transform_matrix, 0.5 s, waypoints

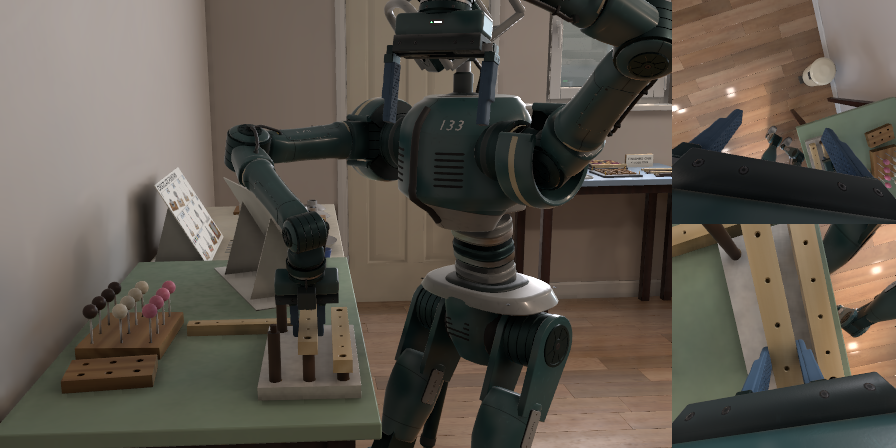R 371 -49 100, -20 -27 -94, -81 58 0, 33. L 451 352 508, 20 8 -98, 42 -91 1, 110. Base. Camera 1102 1010 567, -59 -78 -21, -80 60 -2
right matrix: -0.550 -0.811 -0.199 0.371 -0.764 0.585 -0.275 -0.049 0.339 0.001 -0.941 0.100; gripper: 0.033
left matrix: 0.885 0.422 0.197 0.451 0.414 -0.906 0.083 0.352 0.214 0.008 -0.977 0.508; gripper: 0.110
base: 0.000 0.000 0.000

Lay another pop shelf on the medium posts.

right matrix: -0.550 -0.811 -0.199 0.372 -0.764 0.585 -0.275 -0.050 0.339 0.001 -0.941 0.099; gripper: 0.046
left matrix: 0.885 0.422 0.197 0.451 0.414 -0.906 0.083 0.352 0.213 0.008 -0.977 0.508
